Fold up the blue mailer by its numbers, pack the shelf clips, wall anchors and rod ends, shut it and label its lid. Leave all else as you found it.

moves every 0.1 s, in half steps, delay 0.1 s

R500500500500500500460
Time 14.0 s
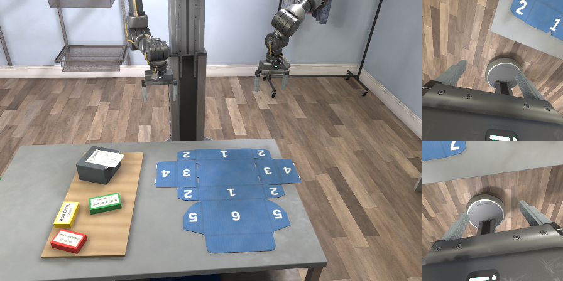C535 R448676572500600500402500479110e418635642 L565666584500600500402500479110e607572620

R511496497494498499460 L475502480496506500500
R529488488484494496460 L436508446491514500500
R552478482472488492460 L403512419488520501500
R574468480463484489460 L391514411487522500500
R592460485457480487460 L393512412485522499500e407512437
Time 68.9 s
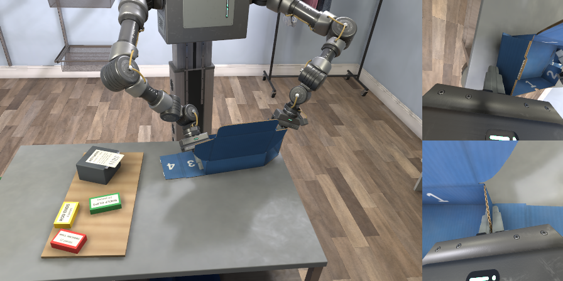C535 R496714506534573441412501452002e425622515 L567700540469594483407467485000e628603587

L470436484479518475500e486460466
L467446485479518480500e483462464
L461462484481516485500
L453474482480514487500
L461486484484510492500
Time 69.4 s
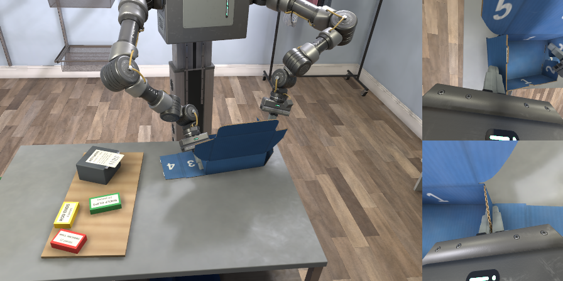C535 R496714506534573441412501452002e425622515 L558688537482594470402482503000e623596579

hold
hold
hold
hold
hold
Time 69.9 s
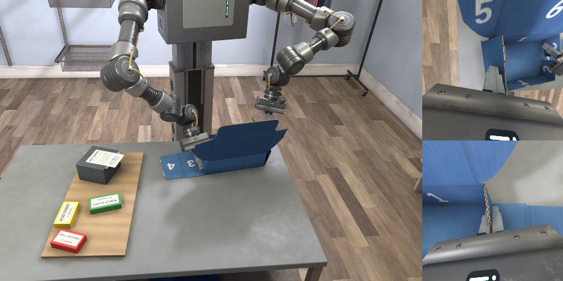C535 R496714506534573441412501452002e425622515 L555687536483593466402484506000e621597577

L502506492497498501540
L502510488493496501540
L500516482488496501540
L498524483487496500540
L495528484487494500534
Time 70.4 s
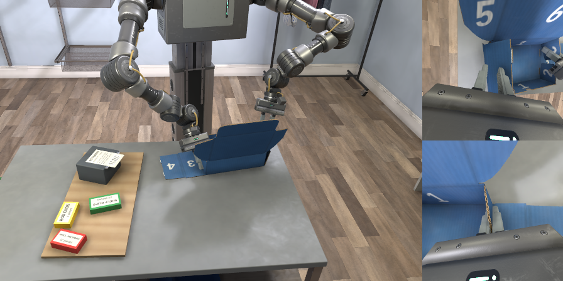C535 R496714506534573441412501452002e425622515 L555690533483590460401484504036e622601579

L495532488488490498500
L493532492488486493500
L494532494489484490500
L497534496492482489500
L503534499494480490500
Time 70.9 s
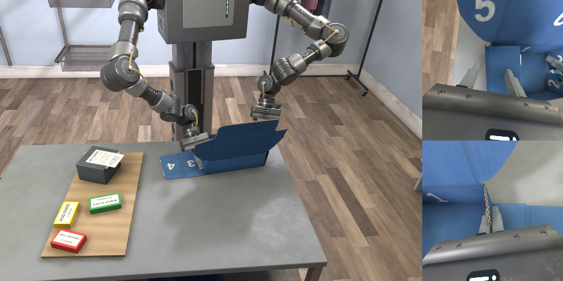C535 R496714506534573441412501452002e425622515 L553697532493586450401489494056e618610579

L505534498498482490500e463526480
L505534498501484489500e461520475
L507528499505490491500
hold
hold
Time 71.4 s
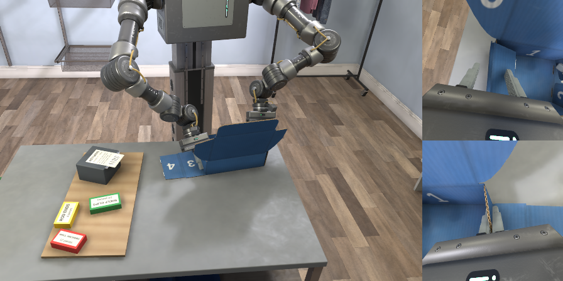C535 R496714506534573441412502452002e425622515 L553701533503586449402494484056e612614575

hold
hold
hold
L497522496502494496460
L492532498503488495460
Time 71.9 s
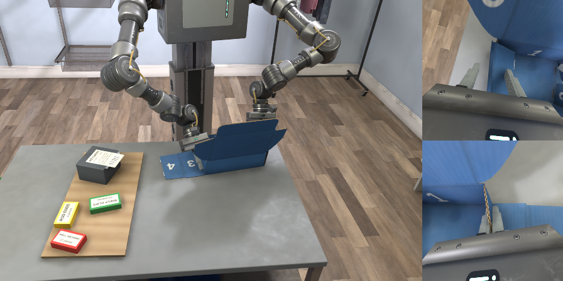C535 R496714506534573441412501452002e425622515 L553702532504586449402494483056e611614575

L494530499503490495460
L498514499502496496460
R500520500 L505504498501500498463
hold
hold
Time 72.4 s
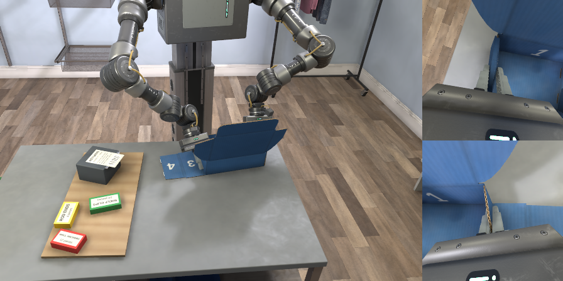C535 R496714506534574441412502452002e425622515 L552706533508586450402496479017e607618574

hold
hold
hold
hold
hold
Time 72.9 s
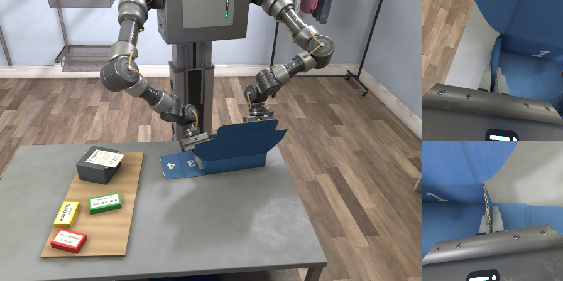C535 R496714506534574441412502452002e425622515 L553706532510586450403498476009e606619573

L498516499503500499507e498518508
L498530499502498496500e490534515
L498544499502496496500
L498550499
L498548499504498502500
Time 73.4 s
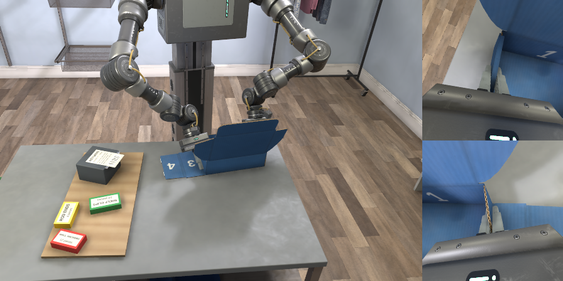C535 R496714506534574441413502452002e425622515 L553710533514586451404501473010e604624575

L501542498
L499536497
L499532497
L499526497
L500528496
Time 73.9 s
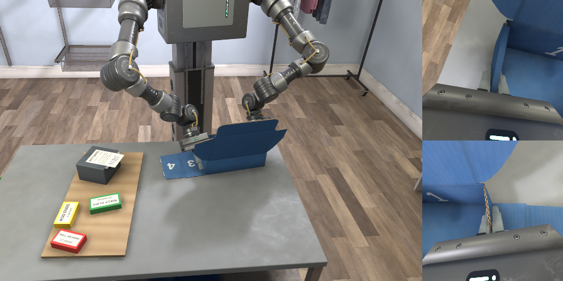C535 R496714506534573441413502452002e425622515 L553715533513587453404500473010e603625576

L500526496
hold
L500518496
L500514496
L500512496
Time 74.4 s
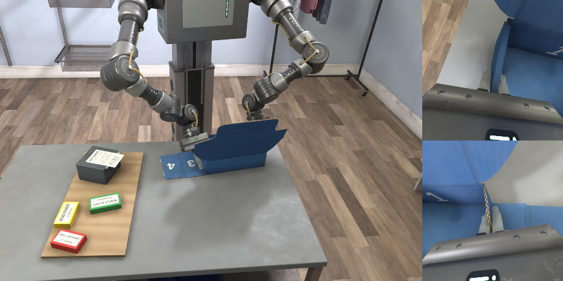C535 R496714506534573441413502452002e425622515 L553715533513587453404500473009e603626576

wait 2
R500512500502498505514
R497506501e488510505
R497504501e483512507
R498496504e483510507
R492476519
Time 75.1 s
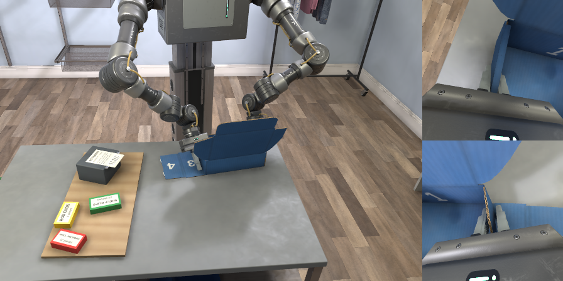C535 R496714506533575442413501451016e422623516 L553715533513587453404500473009e603626576

R491456534
R502448539
R513452536
R496446534
R473440533501500498500e471474491
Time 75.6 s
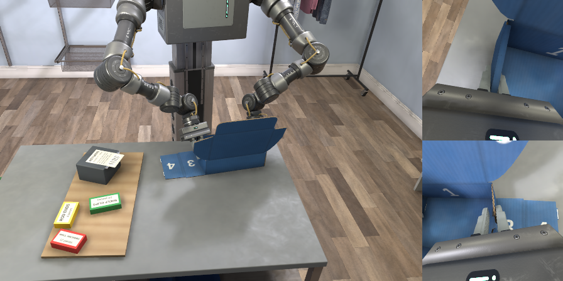C535 R496703515533575442413500451016e418622516 L553715533513587453404500473009e603626576

R474454527505500498500e448504513
R480480508510502503500e425556551
R483496493511502506500
R481498488510502507500
R479498489510504507500e480592585
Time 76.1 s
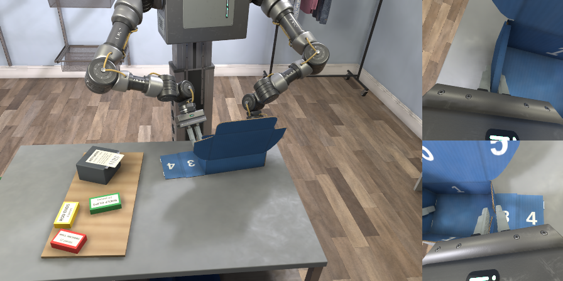C535 R490695519531578446413501451016e403633527 L553715533513588453404500473009e603626576

R478498491512504507500
R476498490512504507500e528560549
R492494494512502504500e544498480
R491498495511502506500e541422413
R460502481519506512500e522362381
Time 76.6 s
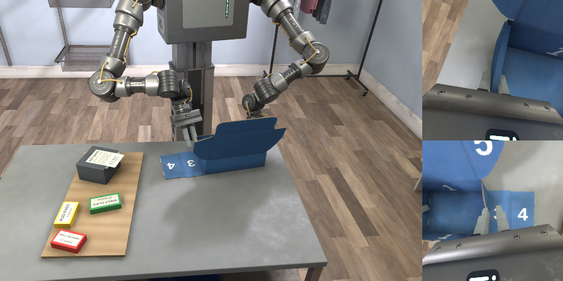C535 R486694518527584454411503454016e408639530 L553715533513588453404500473009e603626576

R414514470535512523500e492358403
R390526464549514528500e465380438
R389550466552512525500e451426477
R397570468548510521500e452470502
R402584471543508516500e464500513
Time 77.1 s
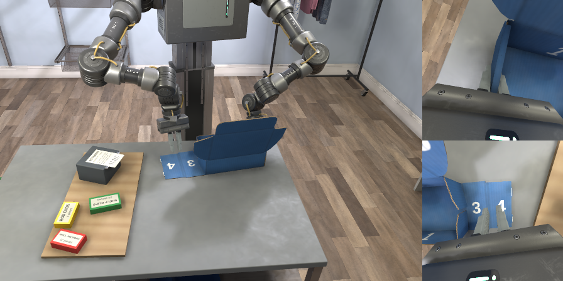C535 R465701512508598482408500462016e401616518 L553715533513587453404500473009e603626576

R422570477532506512500
R456540486517502507500
R488512493505500503500
hold
hold
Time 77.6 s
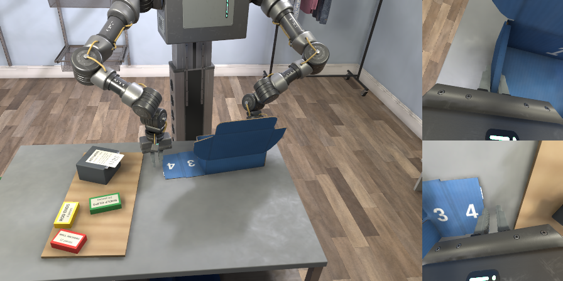C535 R452713508500600500406500465016e398617519 L553715533513588453404500473009e603626576

hold
hold
R501500498500500500484
hold
hold
R501502498
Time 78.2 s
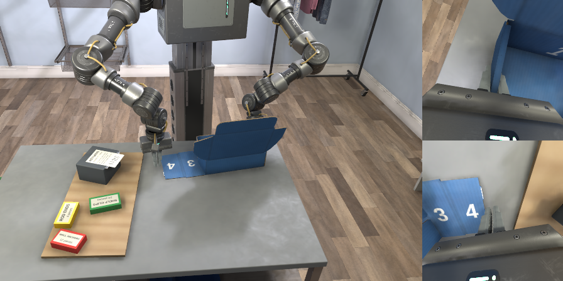C535 R452712508500600500406500465000e398617519 L553715533513588453404500473009e603626576

R503510499
R507526504
R508534506500502500500
R506528506
R506516501
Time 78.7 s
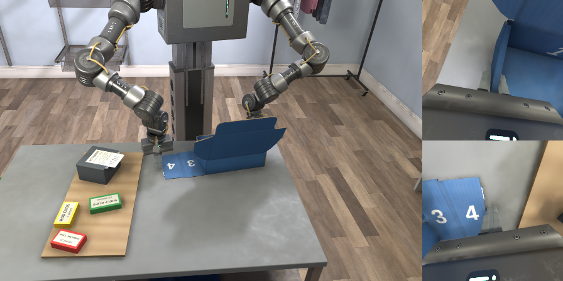C535 R453717509500600500406500466000e400620520 L553715533513588453404500473009e603626576

R512508502
R517504502495500497500
R515502501481500492500
R512500502469500486500
R512500502462502482500
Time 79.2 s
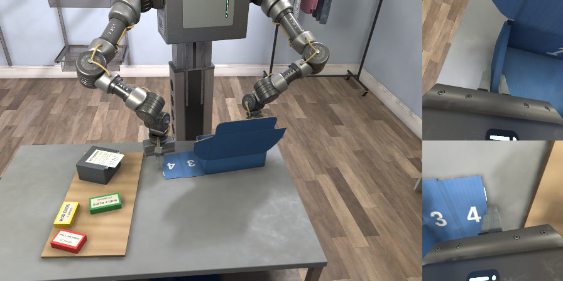C535 R454718510502600492406499466000e397622522 L553715533513588453404500473009e603626576

R512498504470508480500
R512498504488518476500
R513494505503522472500
R515488506511514467500e452486522
R518480505514504465500
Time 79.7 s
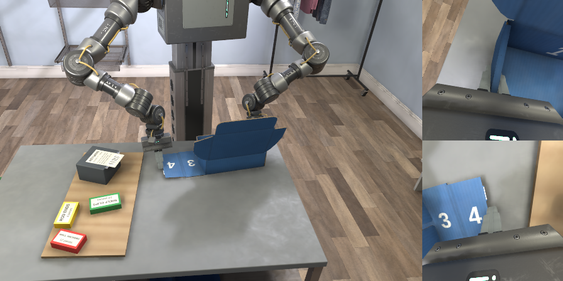C535 R455717510516596476403511477000e384623530 L553715533513588453404500474009e603626576

R522472505519494465500
R529466504520490466500
R537464506523490465500
R545466510524490467500
R551472511527488471500 L498512495
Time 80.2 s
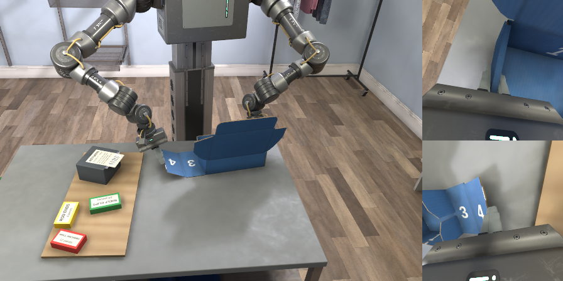C535 R459709511543590492411540477000e376617532 L553715533513588454404500473009e604626576

R545482508525486482500
R541492508524486492500
R537506508521490500500
R531526505
R527542505504498500500
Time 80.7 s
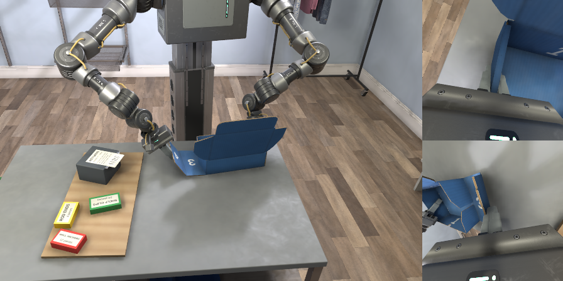C535 R468707513551585513418553478000e384619527 L553715533513588454404500473009e603626576

R520548504
R514532503499498502500
R512500502500500504500e513496489
R519470503494500511500
R523450503487498516500
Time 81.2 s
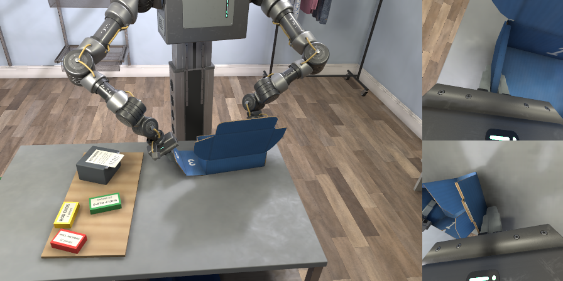C535 R472713515549586514417551478000e389621526 L553715533513588454404500473009e603626576

R531446505481494519500
R541446508477490522500
R542444506474486520500
R537438504471484516500
R533436502469482511500
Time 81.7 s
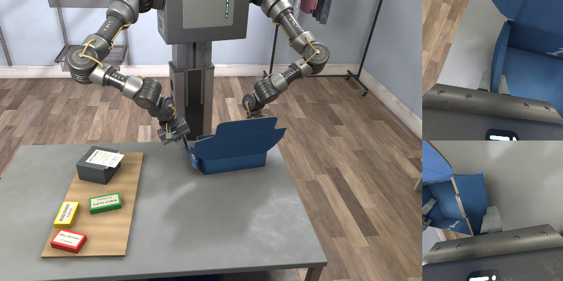C535 R480699516534594500412532464000e398615518 L553715533513588453404500473009e603626576

R535442503471484507500
R543456505473484504500
R548472507477486501500e556490480
R544484507480490499500
R524494501
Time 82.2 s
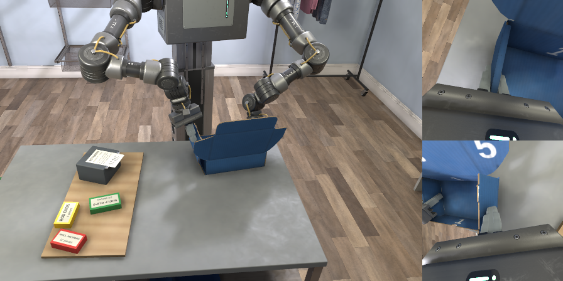C535 R489688518531593482417518447000e410612513 L553715533513588453404500473009e603626576

R507500499
hold
hold
R504504493496500498540
R507508486493500496540
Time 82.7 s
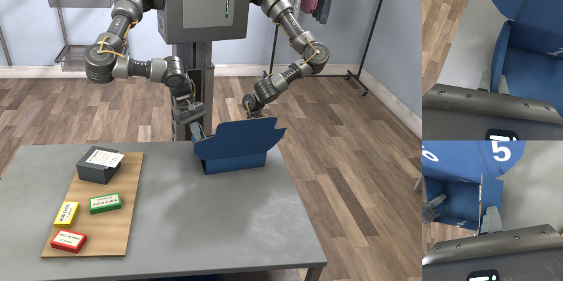C535 R491687518532592480418517446000e411612513 L553715533513588453404500473009e603626576

R510516485490502493540
R512522486490502493540
R510528489488506493528
R509530491488510498500
R508532497487514500500
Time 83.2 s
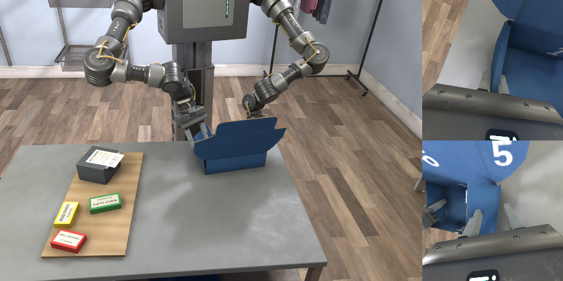C535 R493692516536588471417516447056e409619516 L553715533513588454404500473009e603626576

R507532499487516502500
R504534500486520504500
R499534497490520506500
R497536496494518508500
R496534495497516510500
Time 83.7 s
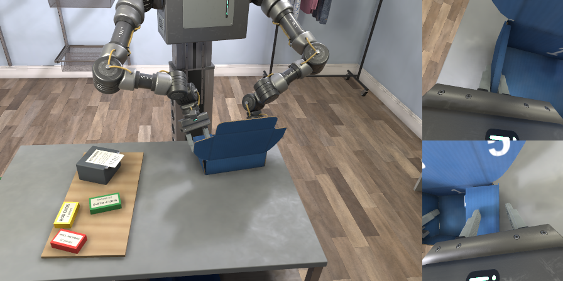C535 R494699516529586457410510458056e416627519 L553715533513588454404500473009e603626576

R497524496498512508500
Re522506501
hold
hold
hold
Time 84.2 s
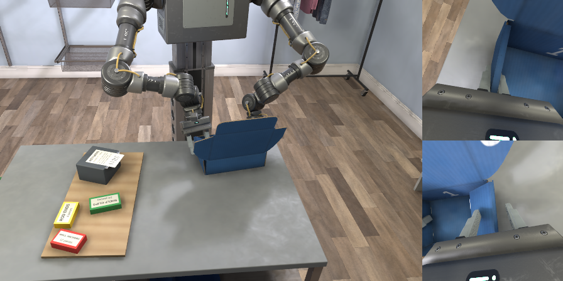C535 R494701516524586454407506464056e420628520 L553715533513588454404500473009e603626576

hold
R503522499500506504460
R508532502501510507460e531534519
R505532503501508507460
R498518499500504504463
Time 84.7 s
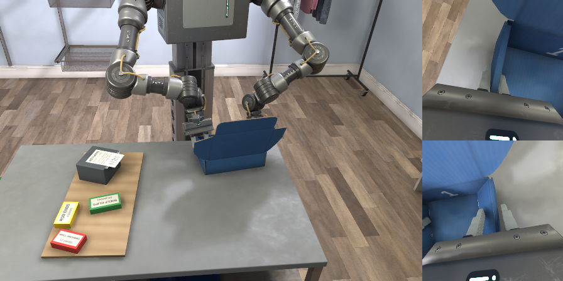C535 R496705517520586454405504468022e424633522 L553715533513588454404500473009e603626576

hold
hold
hold
hold
R503516499500500504497e503516511
